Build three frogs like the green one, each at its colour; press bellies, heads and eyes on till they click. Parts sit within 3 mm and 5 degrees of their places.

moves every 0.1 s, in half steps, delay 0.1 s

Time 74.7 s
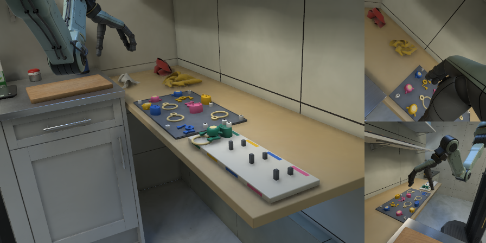C521 R428560618500600500582500557115t519487648i527625649m505626650r484626645e410549524

hold
Rm500498500
Ri497500500m500477498r500488501
Ri495500500m501448482r500451492
Ri493500499m502436455r502430465
Rm502454450r503441438
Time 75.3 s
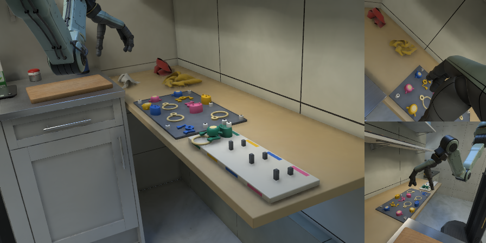C521 R428560618500600500582500557098t519487648i523624649m506585640r483591643e410549524

Rm502480465r504473445
hold
Rm500498492r500500491
Ri500501500m500500494
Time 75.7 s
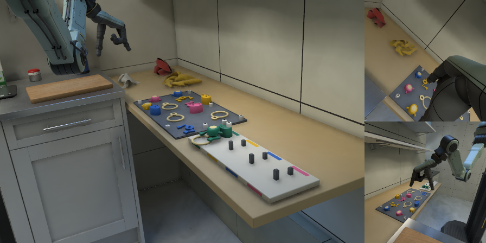C521 R428560618500600500582500557080t520487647i520621650m508552595r487549581e410549524

R500506500t500503501i500497500
R500514500t500507501i500494500
R500536500t500510501i500491500
R500566500t500511500i500490500
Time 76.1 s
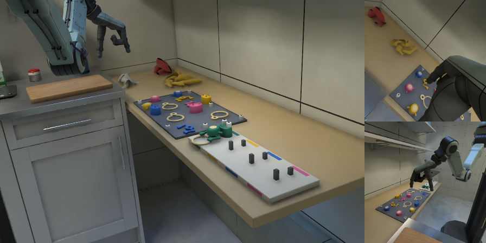C521 R428562618500600500582500557073t520492649i520616650m508553590r487549580e410549524

R501588498t500510500i500490500
R501594498t500510500i500489498
R509596494500504500500t500510500i500489492
R521596488500508500500t500510495i501490486
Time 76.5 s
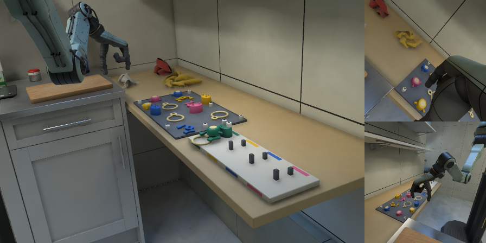C521 R429582618500600499582500557053t520505649i520601649m508553590r487549580e411555518

R542588476502514501500t501511488i502491483
R564572462502520501500t501510484i502492488
R579546455500526500500t501507487i501496495
R587520451500530500500t501506491i500496499
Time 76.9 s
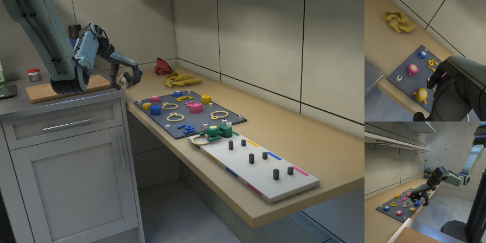C521 R437599613499600499588501548033t521518638i522589631m508553590r487549580e414560511

R588506450500530500500t501505495i500496500
R588500450500530500500
R590500449500532500500t500502499
R589498451498532499500t500502500
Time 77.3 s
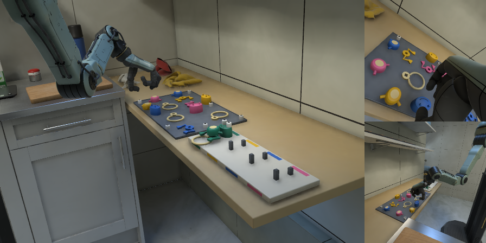C521 R459601600498600500597501523024t522525629i522584630m508553590r487549580e420563506

R587500451498530499500t500503500
R585500453500528500500t501504499i501496499m500500499r500500499
R571504460500524500500t500501500i500500501m500500499r499500500
R551508470498518499500i500501500m500499500r499500500
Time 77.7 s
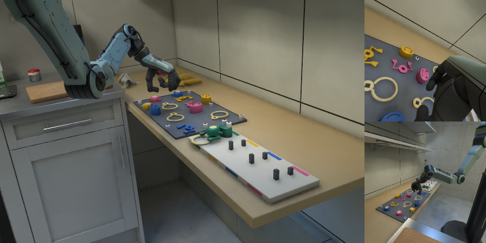C521 R479601590498600501600502501020t522529628i523582630m508553589r487549579e427564504

R530514482498512499500m500500501r500500501
R512518494r501500500
R503514500
hold
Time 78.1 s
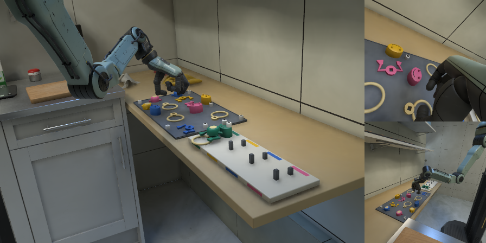C521 R484604586498600500600502493021t522528628i523584630m508552590r486549580e430563503

hold
hold
R501500498
R504500498 B500500501
B500500503
